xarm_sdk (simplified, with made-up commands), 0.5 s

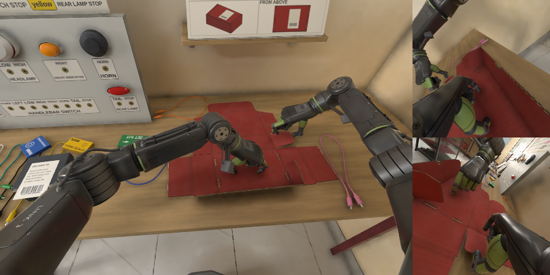R 549 -345 30, 1 11 -99, 11 99 11, 31, tips 17 15 108, 16 79 108, 6 44 74, -10 40 66, -22 40 59. L 421 -174 13, 1 -2 -100, 4 100 -2, 41, tips 12 -10 119, 15 -88 122, 6 -44 74, -10 -40 66, -21 -39 59. Base. Camera 98 -8 545, 67 -7 -74, -11 -99 0
right.set_servo_cartesian([549.4, -344.7, 30.4, 173.5, -0.3, 173.5])
right.set_gripper_position(274)
right.move_thumb(17.4, 15.1, 108.0)
right.move_index(16.0, 78.5, 108.1)
right.move_middle(6.4, 43.6, 73.9)
right.move_ring(-9.8, 40.1, 65.7)
right.move_little(-21.6, 39.6, 59.1)
left.set_servo_cartesian([421.4, -174.5, 13.3, -179.1, 0.6, 177.6])
left.set_gripper_position(360)
left.move_thumb(11.7, -10.3, 119.4)
left.move_index(14.9, -88.4, 121.7)
left.move_middle(6.3, -43.6, 74.4)
left.move_ring(-9.9, -39.9, 65.8)
left.move_little(-21.2, -39.2, 59.4)
base.move(0.0, 0.0, 0.0)

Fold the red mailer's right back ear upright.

right.set_servo_cartesian([550.1, -326.7, 10.1, 173.1, -0.2, 173.5])
right.move_thumb(16.3, 15.1, 107.9)
right.move_index(16.0, 78.6, 108.1)
right.move_middle(6.4, 43.7, 73.7)
right.move_ring(-9.8, 39.9, 65.1)
right.move_little(-21.3, 39.6, 58.5)
left.set_servo_cartesian([421.8, -172.2, -4.1, -179.9, 0.1, 177.8])
left.set_gripper_position(367)
left.move_thumb(12.8, -9.7, 120.2)
left.move_index(13.7, -90.9, 122.1)
left.move_middle(6.3, -43.6, 74.6)
left.move_ring(-9.9, -40.0, 65.7)
left.move_little(-21.1, -39.2, 59.2)
base.move(0.0, -0.3, 0.0)
